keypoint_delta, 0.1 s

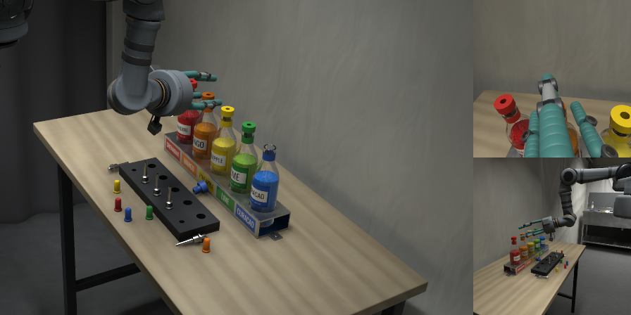R -10 666 1487, 52 30 80, 81 -48 -35, 52. Camera 883, 4 49 87, 100 -9 0

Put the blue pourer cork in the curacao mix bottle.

R500497500500501500500501500
